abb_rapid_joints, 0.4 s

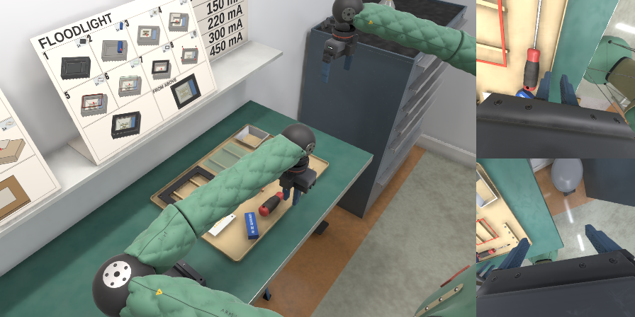R joints 106 59 -85 98 -79 107 -140, 760 -410 233, 0 0 -100, 0 -100 0, 110. L joints 91 31 -82 123 95 -96 11, 578 -9 67, -1 0 -100, -99 -15 1, 20. Torso joints 455. Camera 150 556 863, 56 -48 -68, -67 -74 -2
T_ROB_R: MoveAbsJ [106.2,59.3,-85.1,97.9,-79.1,107.0,-139.5], vmax, fine, tool0;
T_ROB_R: g_MoveTo 110.0;
T_ROB_L: MoveAbsJ [91.4,31.1,-82.2,122.9,95.5,-96.4,10.9], vmax, fine, tool0;
T_ROB_L: g_MoveTo 19.6;
Set_torso [454.6];

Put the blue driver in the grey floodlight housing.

T_ROB_R: MoveAbsJ [106.2,59.4,-85.1,97.9,-79.3,107.2,-139.6], vmax, fine, tool0;
T_ROB_L: MoveAbsJ [90.5,30.5,-82.9,122.1,93.9,-95.8,10.3], vmax, fine, tool0;
